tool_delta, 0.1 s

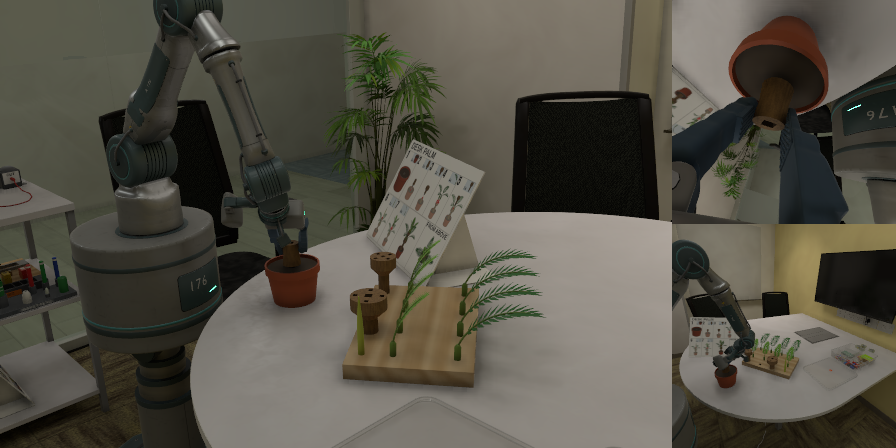R -147 524 1467, 2 78 62, -100 -1 4, 34. Base. Camera 652, -2 31 95, 100 5 0

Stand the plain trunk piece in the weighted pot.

R504501506500500500466 B500500500
